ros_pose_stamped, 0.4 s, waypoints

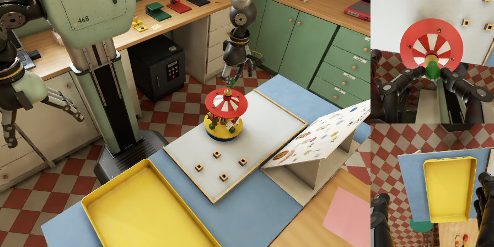R 424 -297 397, 0 0 -100, 0 100 0, 126, tips 0 -75 145, 23 74 147, 0 74 147, -23 74 147. L 499 279 283, 1 0 -100, 9 -100 0, 19, tips 0 20 145, 23 -78 145, 0 -17 147, -23 -86 142. Base. Camera 913 -256 811, -52 40 -76, 62 78 -2
right_pose: {position: {x: 0.4240, y: -0.2974, z: 0.3973}, orientation: {x: 0.000, y: -1.000, z: 0.000, w: 0.001}}
right_gripper: {position: 0.1261}
right_thumb: {thumb_x: 0.0000, thumb_y: -0.0753, thumb_z: 0.1451}
right_index: {index_x: 0.0230, index_y: 0.0737, index_z: 0.1467}
right_middle: {middle_x: 0.0000, middle_y: 0.0737, middle_z: 0.1467}
right_ring: {ring_x: -0.0230, ring_y: 0.0737, ring_z: 0.1467}
left_pose: {position: {x: 0.4985, y: 0.2790, z: 0.2834}, orientation: {x: 0.999, y: 0.044, z: 0.004, w: 0.002}}
left_gripper: {position: 0.0190}
left_thumb: {thumb_x: 0.0000, thumb_y: 0.0197, thumb_z: 0.1448}
left_index: {index_x: 0.0230, index_y: -0.0782, index_z: 0.1446}
left_middle: {middle_x: 0.0000, middle_y: -0.0170, middle_z: 0.1465}
left_ring: {ring_x: -0.0230, ring_y: -0.0865, ring_z: 0.1417}
base: {forward: 0.0000, left: 0.0000, turn_left: 0.000}

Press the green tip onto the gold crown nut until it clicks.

right_pose: {position: {x: 0.4254, y: -0.2977, z: 0.3966}, orientation: {x: 0.000, y: -1.000, z: 0.000, w: 0.001}}
right_index: {index_x: 0.0230, index_y: 0.0736, index_z: 0.1468}
right_middle: {middle_x: 0.0000, middle_y: 0.0736, middle_z: 0.1468}
right_ring: {ring_x: -0.0230, ring_y: 0.0736, ring_z: 0.1467}
left_pose: {position: {x: 0.4888, y: 0.2785, z: 0.2775}, orientation: {x: 0.999, y: 0.044, z: -0.001, w: 0.001}}
left_gripper: {position: 0.0046}
left_thumb: {thumb_x: 0.0000, thumb_y: 0.0137, thumb_z: 0.1431}
left_index: {index_x: 0.0230, index_y: -0.0778, index_z: 0.1447}
left_middle: {middle_x: 0.0000, middle_y: -0.0070, middle_z: 0.1433}
left_ring: {ring_x: -0.0230, ring_y: -0.0880, ring_z: 0.1394}
base: {forward: 0.0002, left: 0.0002, turn_left: 0.000}
